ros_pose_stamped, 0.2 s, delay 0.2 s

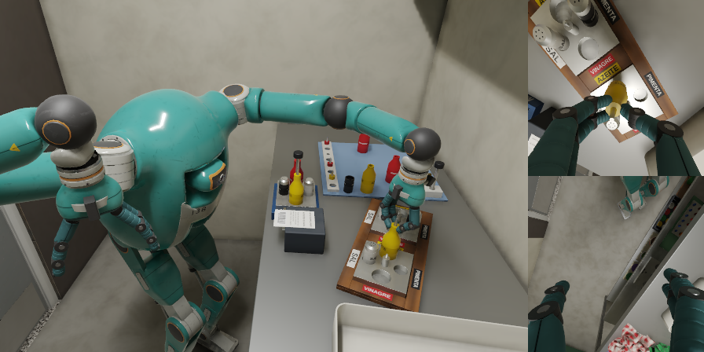R 270 -387 286, 0 0 -100, 50 87 0, 126, tips 0 -75 146, 12 74 147, -12 74 147. L 633 152 132, -5 4 -100, 85 -52 -6, 9, tips 0 13 143, 12 -13 146, -12 -13 146. Base. Camera 726 -614 707, -46 72 -53, 84 54 0
right_pose: {position: {x: 0.2705, y: -0.3866, z: 0.2858}, orientation: {x: 0.259, y: 0.966, z: 0.000, w: 0.002}}
right_gripper: {position: 0.1261}
right_thumb: {thumb_x: 0.0000, thumb_y: -0.0749, thumb_z: 0.1456}
right_index: {index_x: 0.0115, index_y: 0.0736, index_z: 0.1467}
right_middle: {middle_x: -0.0115, middle_y: 0.0736, middle_z: 0.1467}
left_pose: {position: {x: 0.6325, y: 0.1516, z: 0.1324}, orientation: {x: -0.872, y: -0.488, z: 0.010, w: 0.029}}
left_gripper: {position: 0.0090}
left_thumb: {thumb_x: 0.0000, thumb_y: 0.0128, thumb_z: 0.1432}
left_index: {index_x: 0.0115, index_y: -0.0131, index_z: 0.1457}
left_middle: {middle_x: -0.0115, middle_y: -0.0135, middle_z: 0.1456}
base: {forward: 0.0000, left: 0.0000, turn_left: 0.000}

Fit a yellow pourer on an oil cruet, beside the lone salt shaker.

right_pose: {position: {x: 0.2706, y: -0.3866, z: 0.2856}, orientation: {x: 0.259, y: 0.966, z: 0.000, w: 0.002}}
left_pose: {position: {x: 0.6323, y: 0.1514, z: 0.1329}, orientation: {x: -0.872, y: -0.488, z: 0.011, w: 0.029}}
left_gripper: {position: 0.0136}
left_thumb: {thumb_x: 0.0000, thumb_y: 0.0161, thumb_z: 0.1437}
left_index: {index_x: 0.0115, index_y: -0.0157, index_z: 0.1462}
left_middle: {middle_x: -0.0115, middle_y: -0.0162, middle_z: 0.1460}
base: {forward: 0.0000, left: 0.0002, turn_left: 0.000}
